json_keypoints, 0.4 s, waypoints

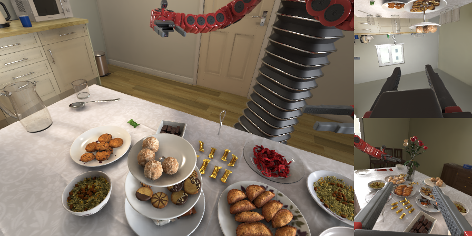R 620 19 1136, -3 100 -7, 100 3 3, 80. L 475 561 1070, 89 -46 -5, 46 89 -5, 49. Camera 873 760 1298, -28 -75 -59, -94 34 3
{"right": {"points": [623.2, -100.6, 1144.4, 570.0, 17.5, 1134.2, 669.9, 20.5, 1137.4]}, "left": {"points": [368.6, 616.1, 1076.5, 490.7, 591.3, 1068.4, 459.2, 530.4, 1071.7]}}

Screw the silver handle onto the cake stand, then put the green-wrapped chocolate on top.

{"right": {"points": [623.6, -99.7, 1144.2, 570.3, 18.4, 1134.0, 670.2, 21.5, 1137.4]}, "left": {"points": [395.1, 623.5, 1061.5, 511.0, 582.1, 1079.5, 484.4, 540.3, 1037.4]}}
